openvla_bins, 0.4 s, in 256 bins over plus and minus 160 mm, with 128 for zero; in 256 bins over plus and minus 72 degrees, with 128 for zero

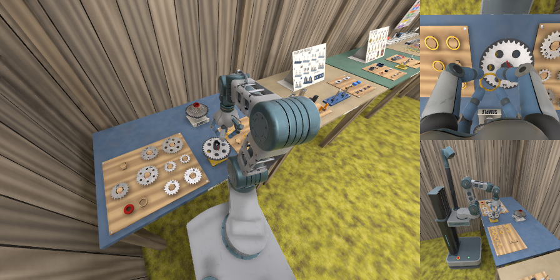R 70 -28 714, 0 64 77, -96 -21 17, 38, tips 0 -29 157, 29 0 157, 0 28 156, -28 0 156. Base. Camera 673, 0 -65 -76

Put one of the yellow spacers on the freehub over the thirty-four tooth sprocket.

104 152 129 128 128 128 37 128 128 128 128 128 128 128 128 128 128 128 128 128 128 128
